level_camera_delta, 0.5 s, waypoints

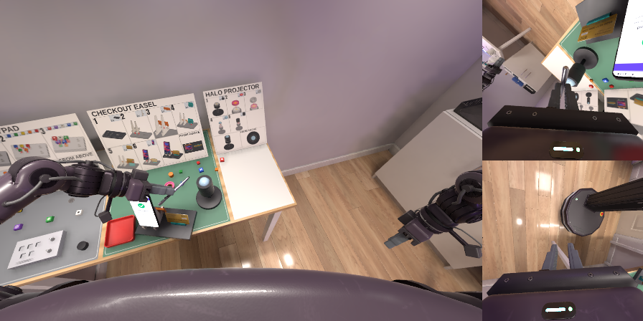R 470 624 132, -28 94 -20, -83 -34 -43, 20. L -223 526 261, 69 69 21, -65 47 60, 8. Base. Head 0 54. Camera 752, 0 81 58, 100 0 0

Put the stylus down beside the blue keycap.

R500500499500500500500 L494512565520526517492 B500500500
